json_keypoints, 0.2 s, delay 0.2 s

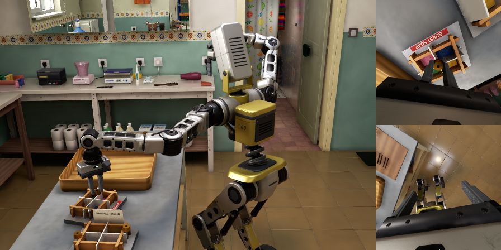R 356 -190 364, 0 0 -100, 0 -100 0, 110. L 97 727 107, 0 0 -100, 12 99 0, 23. Base. Camera -1089 1286 831, 71 -61 -35, -66 -75 -3
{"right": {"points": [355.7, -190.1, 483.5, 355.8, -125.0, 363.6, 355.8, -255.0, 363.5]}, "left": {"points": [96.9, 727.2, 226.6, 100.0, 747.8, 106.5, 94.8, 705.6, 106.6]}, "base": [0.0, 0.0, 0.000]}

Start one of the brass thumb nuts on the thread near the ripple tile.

{"right": {"points": [355.9, -190.0, 483.6, 355.9, -125.0, 363.6, 355.9, -255.0, 363.6]}, "left": {"points": [63.9, 781.4, 218.1, 63.3, 798.1, 98.2, 64.5, 765.4, 98.1]}, "base": [0.0, -0.1, 0.000]}
